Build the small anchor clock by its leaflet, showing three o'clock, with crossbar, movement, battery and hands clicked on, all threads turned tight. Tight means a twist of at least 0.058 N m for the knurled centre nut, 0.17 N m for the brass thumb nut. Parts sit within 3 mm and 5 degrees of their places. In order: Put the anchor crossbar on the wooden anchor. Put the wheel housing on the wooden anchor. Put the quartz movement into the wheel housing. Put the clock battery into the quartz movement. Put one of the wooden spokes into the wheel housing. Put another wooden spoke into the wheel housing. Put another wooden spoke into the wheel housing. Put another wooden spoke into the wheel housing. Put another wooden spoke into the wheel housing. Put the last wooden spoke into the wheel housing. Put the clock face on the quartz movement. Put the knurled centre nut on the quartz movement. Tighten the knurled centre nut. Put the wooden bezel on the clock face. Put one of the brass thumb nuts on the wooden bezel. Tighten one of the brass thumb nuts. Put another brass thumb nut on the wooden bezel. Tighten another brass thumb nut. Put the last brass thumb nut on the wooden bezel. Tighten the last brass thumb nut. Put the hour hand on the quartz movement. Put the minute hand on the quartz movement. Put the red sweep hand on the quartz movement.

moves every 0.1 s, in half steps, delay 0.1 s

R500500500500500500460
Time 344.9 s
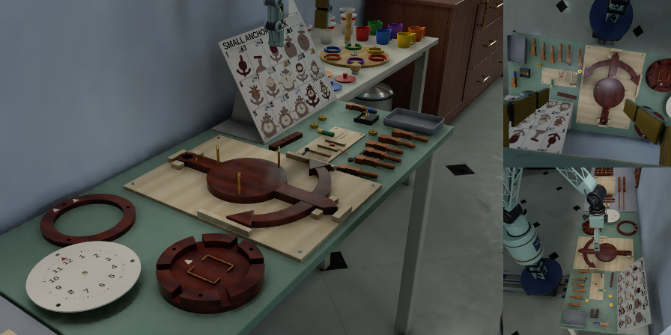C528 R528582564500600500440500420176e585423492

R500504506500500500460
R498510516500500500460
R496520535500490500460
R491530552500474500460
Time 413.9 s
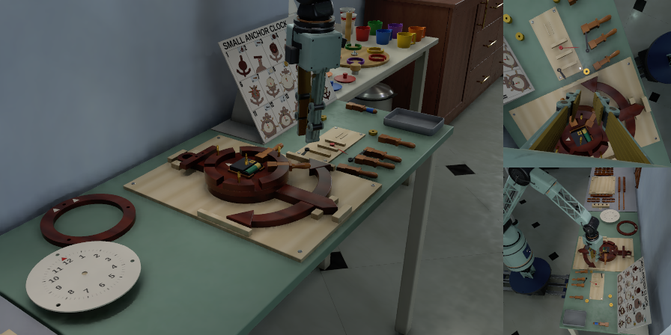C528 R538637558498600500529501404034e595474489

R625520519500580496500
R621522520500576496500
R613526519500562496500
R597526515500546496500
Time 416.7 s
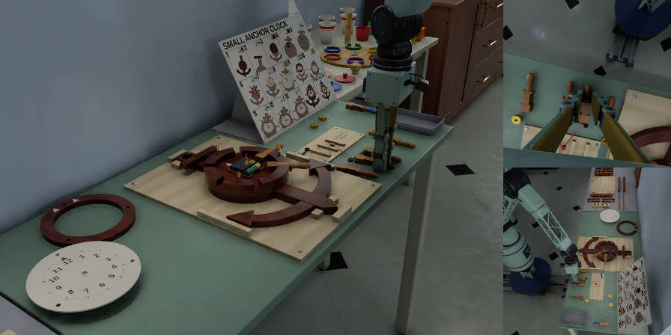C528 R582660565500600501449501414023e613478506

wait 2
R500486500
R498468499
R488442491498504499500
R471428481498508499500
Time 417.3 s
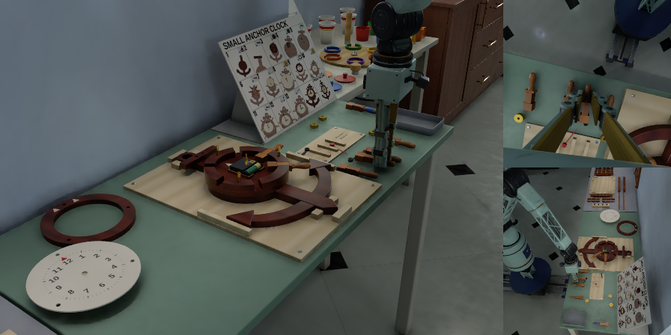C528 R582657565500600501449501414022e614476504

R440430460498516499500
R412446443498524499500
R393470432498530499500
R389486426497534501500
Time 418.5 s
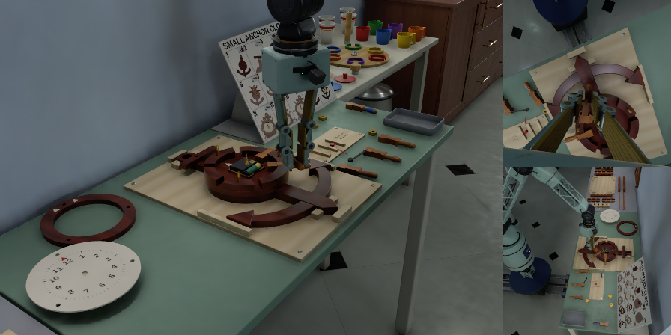C528 R521638525502600501407502464022e584470471

R431512457496510505500
R454520470496504505500
R476526485
R491524495
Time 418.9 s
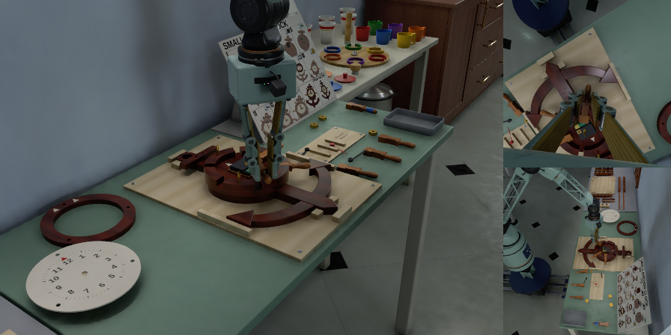C528 R506640515501600501404502473023e575474466

R499514502
hold
R502500501
hold
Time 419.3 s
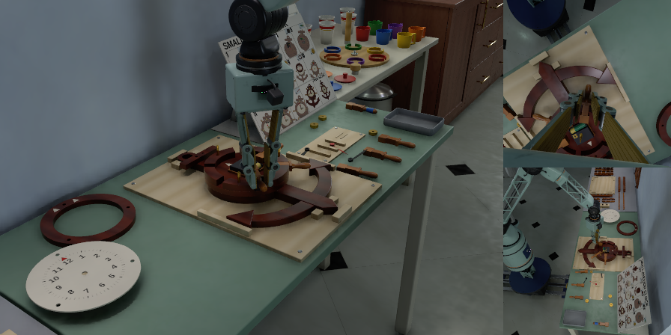C528 R505643514500600500404500474022e574475467

R500502500
R499502502
R499504502
R501506503
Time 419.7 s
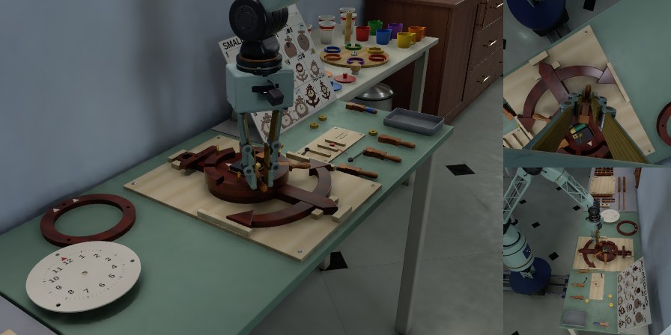C528 R505644514500600500404500474022e574475468

R499510502
R500512500
R500510500
R500504500
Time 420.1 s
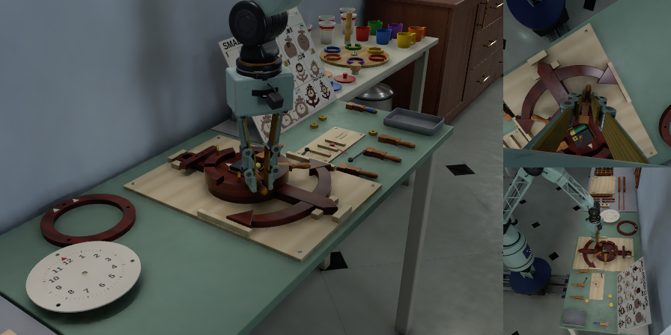C528 R505646514500600500404500474023e573476468

hold
R500500500
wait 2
R500506500
R500512500
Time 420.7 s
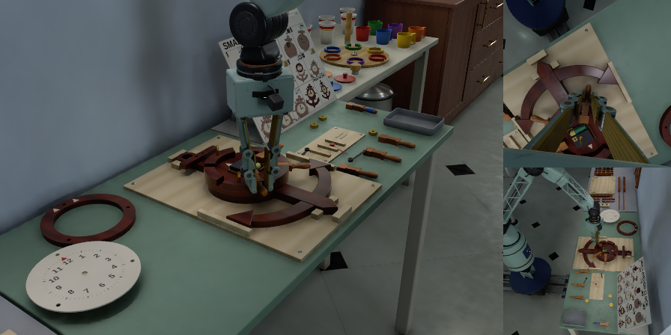C528 R505646514500600500404500474022e573477468

R500514500
R500510500
R500506500
hold
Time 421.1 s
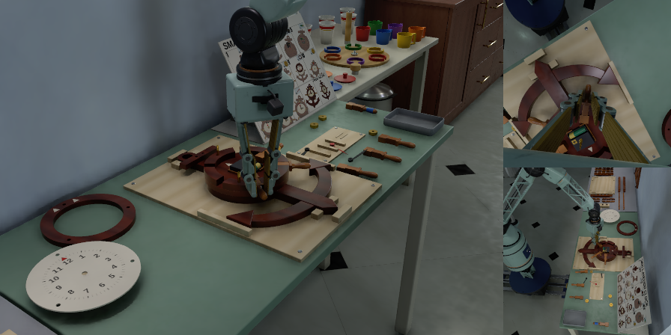C528 R505649514500600500404500474022e571478469

hold
R500500500500502500510
R500500500500502500506
hold
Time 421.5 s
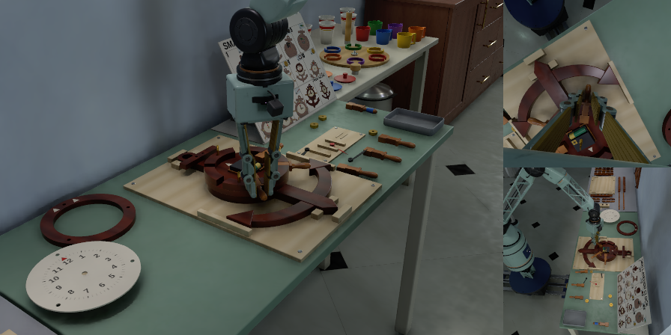C528 R505649514500600500403500474029e571478469

hold
hold
hold
R500488500
R504474501
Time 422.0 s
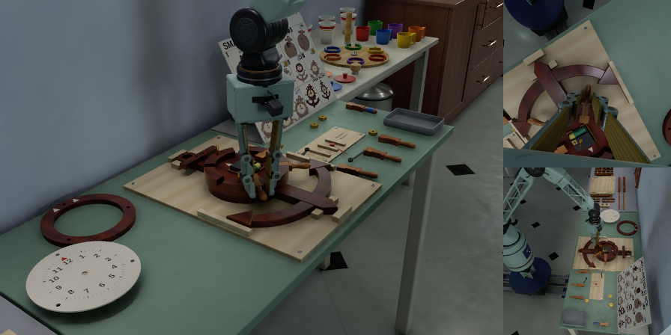C528 R505649514500600500403500474029e571478469

R515456510500498500500
R532450523500496500505
R560462544500490500500
R584480561501484498500
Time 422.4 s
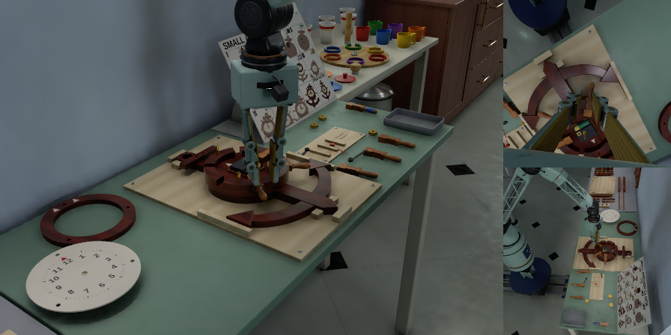C528 R508641517500600501404500473029e577473468

R599498572499480497500
R604506575499474497500
R605510578501472498500
R604510575501472498500
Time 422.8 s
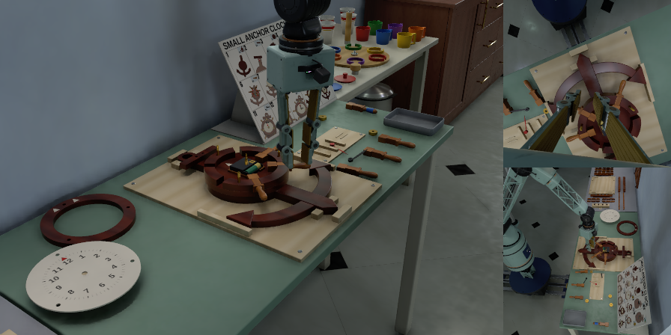C528 R528639531499600500409499458034e589469476

R607510574501472496500
R606512576503472497500
R604512575503474497500
R604512575501474496500
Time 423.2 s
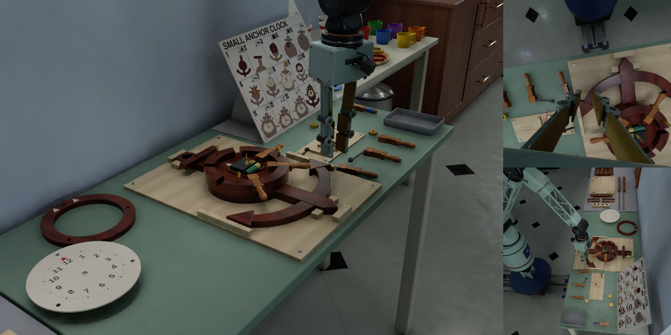C528 R551641548499600499420498440034e601469486

R604512575501472496500
R602512575503474497500
R594512568503480497500
R583516559503488497500
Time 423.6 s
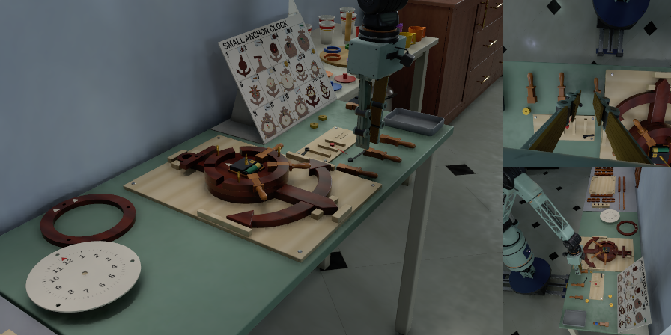C528 R574644564498600499434498425034e614470497

R560524546504494495500
R539528532
R518528515
R507522505503500497500
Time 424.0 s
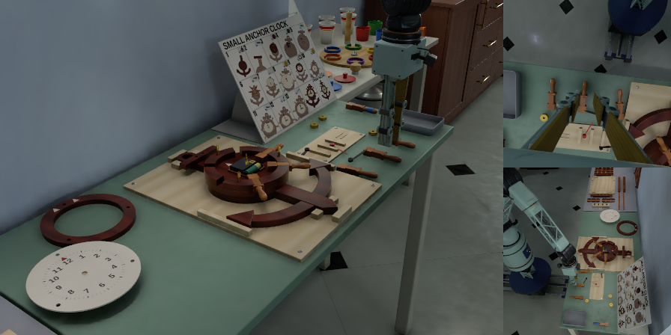C528 R588648574499600499439499421034e620474505

R498512499
hold
hold
hold
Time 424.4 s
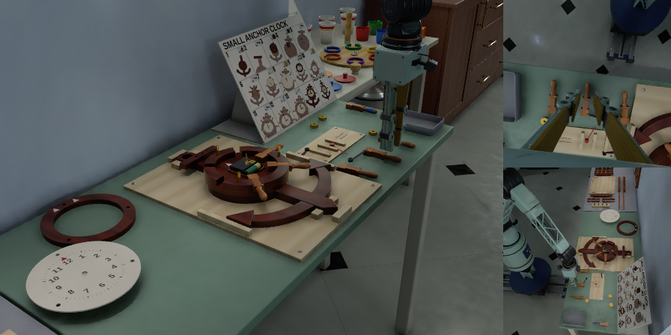C528 R589651575500600500439500421034e620475506

R499516502
R499528502
R499534502500498500500
R500526500
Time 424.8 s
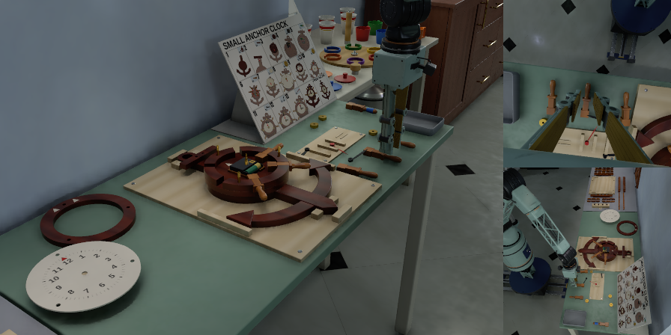C528 R589654575500600500439500421034e619477508

R500524500
R500520500
R500510500
hold
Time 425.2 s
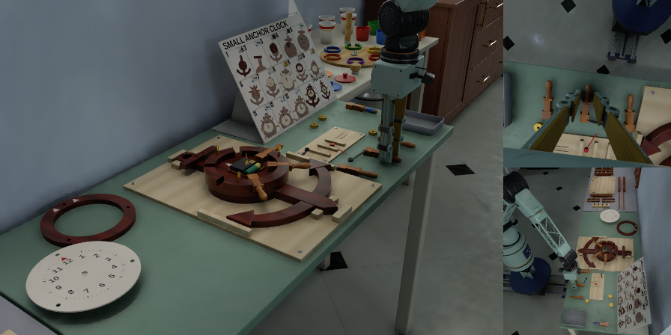C528 R589660575500600500440500420034e617480511

hold
R500500500500500500466
hold
hold
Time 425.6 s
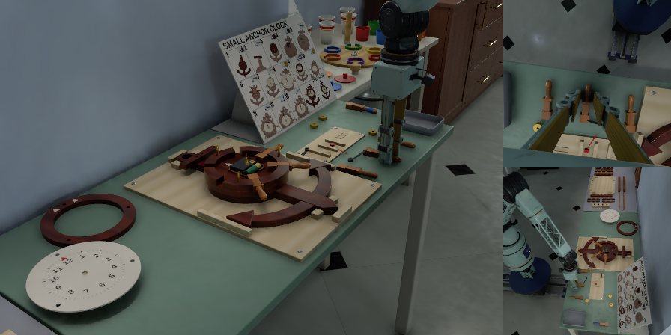C528 R589660575500600501440501420033e617480511

hold
hold
hold
hold
hold
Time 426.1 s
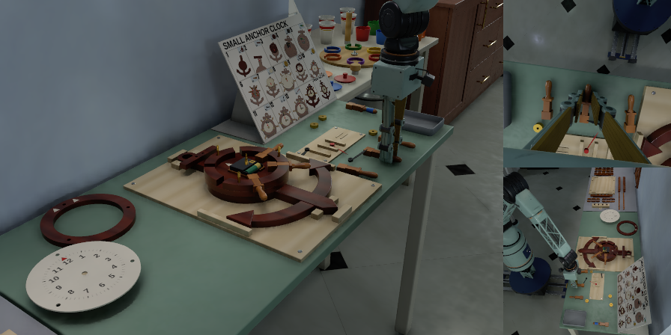C528 R589660575500600500440500420023e617480511

R500486500
R496470499
R479448499500494500500
R456436498498482499500
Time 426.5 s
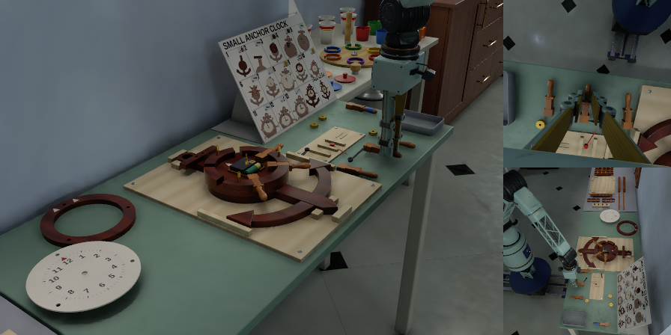C528 R588656575500600501440501420022e618478509

R422436496498460499500
R394450497498438499500
R384464497500422500500
R386472498500416500500
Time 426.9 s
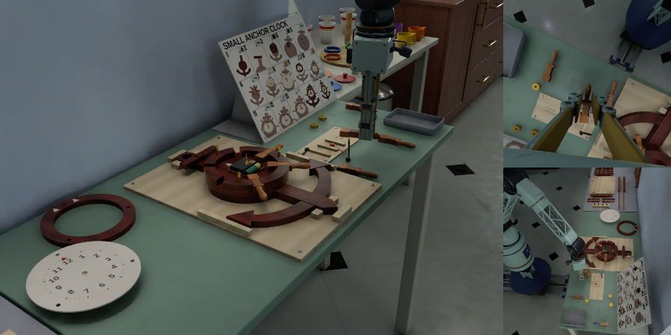C528 R570643574501600500472501404023e612475502

R390476497499414502500
R388476496499412504500
R389474494499412504500
R389476494500412504500
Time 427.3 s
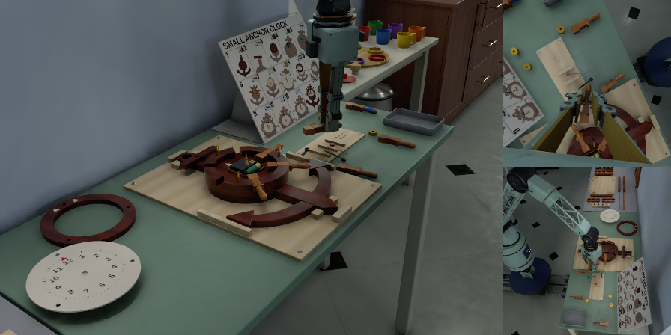C528 R546637573502600500537499407023e600478499

R388478496500412504500
R390476497499412504500
R390476497499412502500
R388478496501412503500
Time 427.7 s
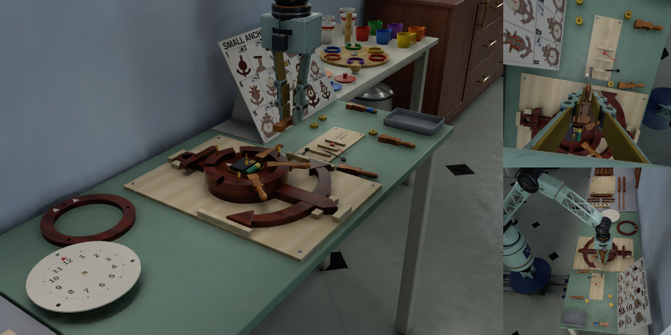C528 R522631572502600500587499450023e588484496

R386482496500416504500
R387496498500420504500
R402524499500436504500
R422550498501456503500
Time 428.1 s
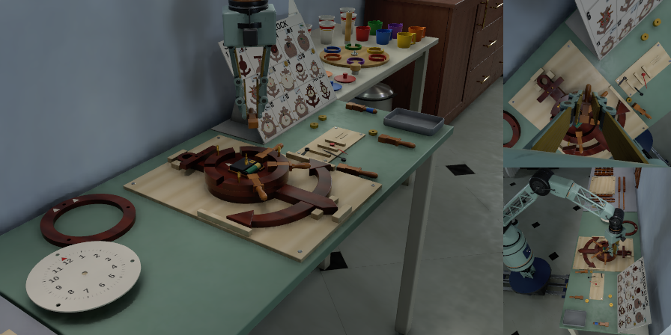C528 R498628572502600500599498510023e575494496

R453564499500476504500
R478564500500490504500
R497548503
R500530500
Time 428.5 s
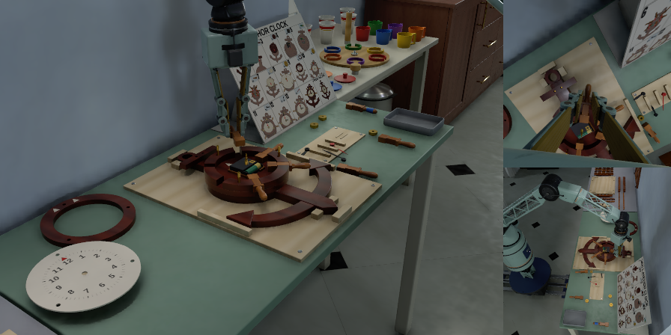C528 R489641571501600499596499526023e566505498

R503512499501500503500
hold
hold
hold
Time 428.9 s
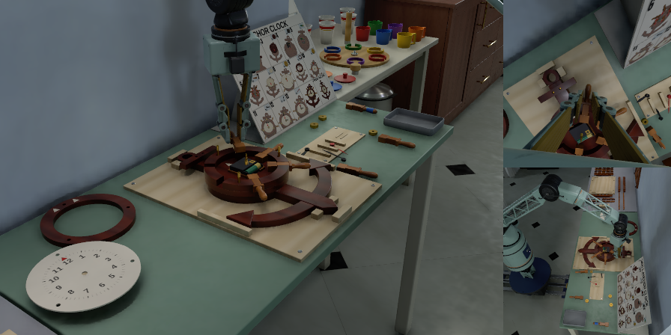C528 R489643571500600500596500526022e566505499

R500502500
R501504498500502500500
R501508498
R500510500
R500512500
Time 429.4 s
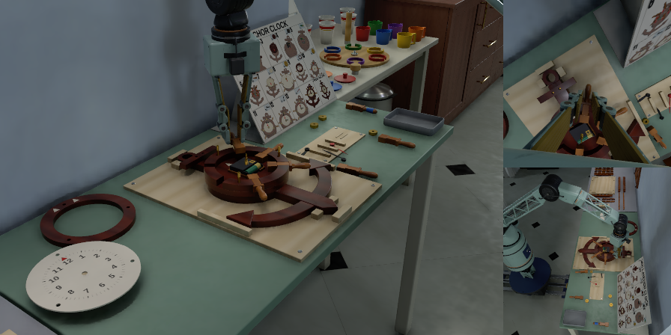C528 R489644571500600500597500525023e566505499

R500510500
R500506500
hold
hold
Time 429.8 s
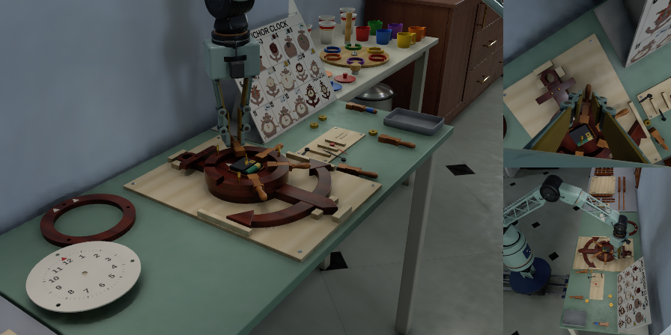C528 R489646571500600500597500525023e566506499

hold
R500506500
R500514500
R500516500
R500512500
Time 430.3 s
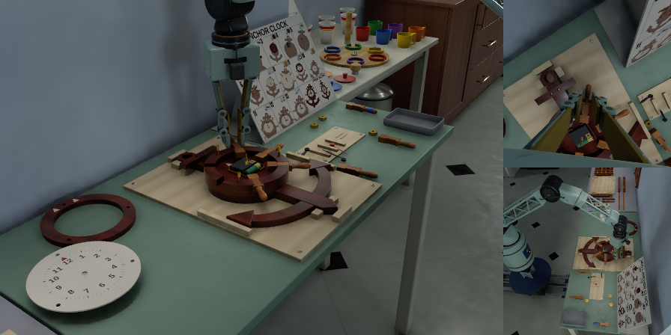C528 R489648571500600500597500525023e565507500

hold
hold
hold
R500500500500500500510
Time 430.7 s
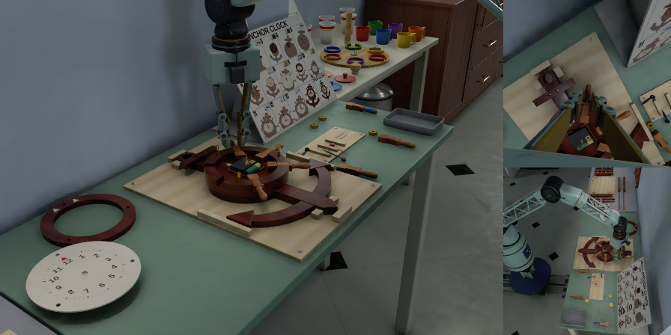C528 R489649571500600500597500525023e565508500

R500500500500500500506
hold
hold
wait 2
R500486500
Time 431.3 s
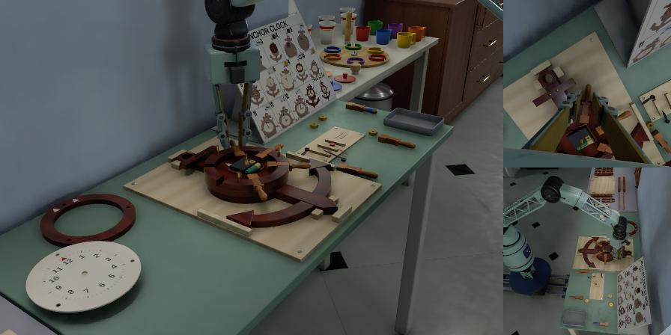C528 R489649571500600500597500525029e565508500

R504472500
R522454504500504500500
R543452510500512500505
R578462519500532500500
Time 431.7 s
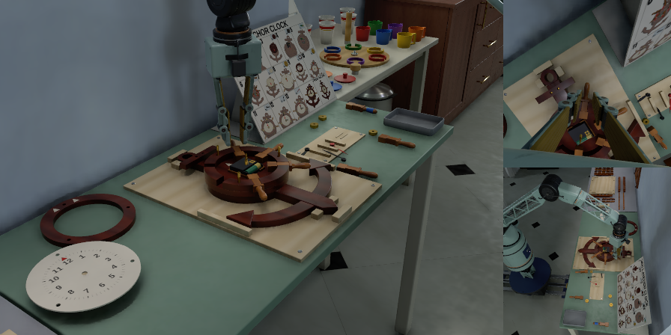C528 R491644571500600500597500524029e567504499

R609480524498552499500
R622496527498570499500
R621502526498582499500
R619508525499586497500
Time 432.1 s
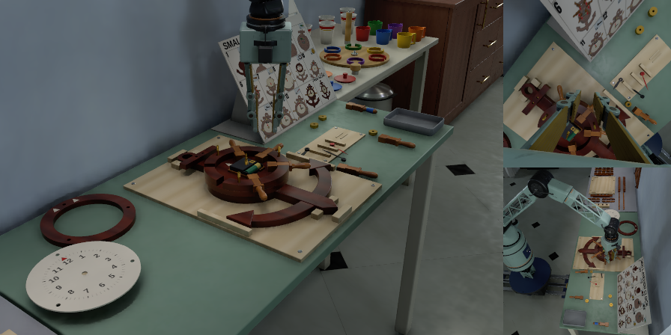C528 R512638576499600501599501488034e581493500

R620508528499588497500
R618510527499588497500
R620508528497588497500
R619510525497586497500
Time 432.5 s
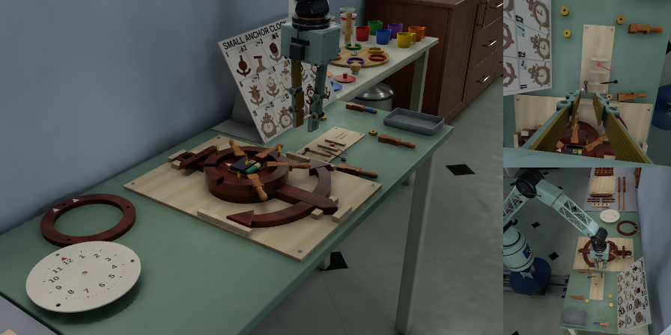C528 R538640582498600501570502429034e595486504

R619508525500586496500
R619508525500586496500
R621508526500586496500
R620510528499586497500
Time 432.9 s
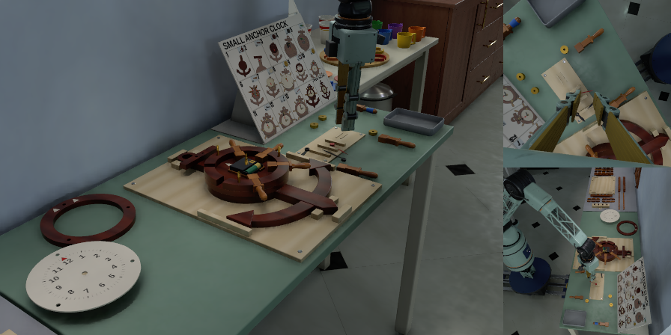C528 R564642587499600500511500401034e609481508

R618508527499582497500
R614512526500566496500
R603514522501544496500
R579522517501524496500
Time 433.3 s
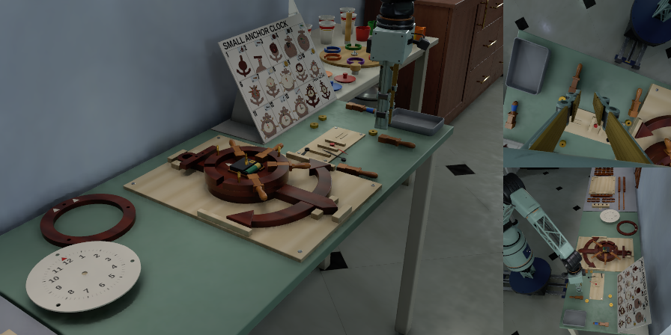C528 R590644593498600500453499412034e623479512

R555528512500510496500
R525528507500502496500
R507522503
R498512499
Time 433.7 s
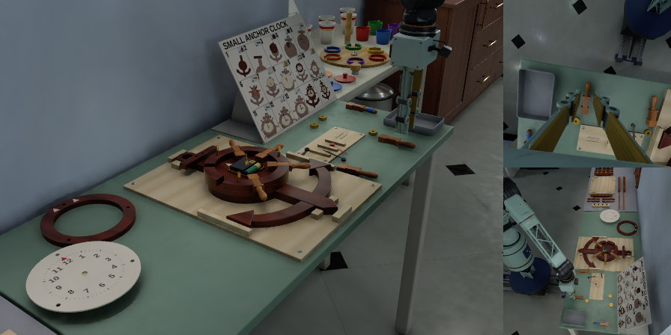C528 R603650596499600500443499418034e629481517

hold
hold
hold
R498514499
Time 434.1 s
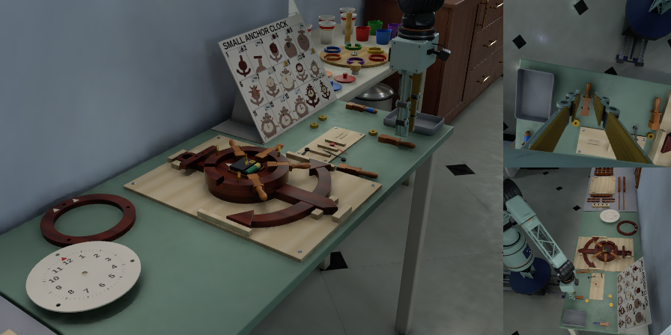C528 R603651596500600500443500418034e629482517

R499528497500502500500
R501534498500504500500
R501528498
R500522500
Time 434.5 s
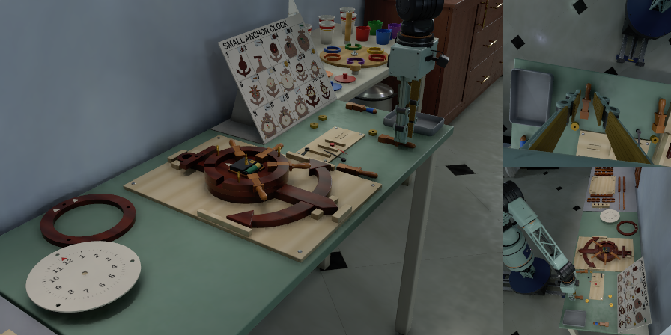C528 R603656595500600500442500419034e628485519

R499520502
hold
hold
hold
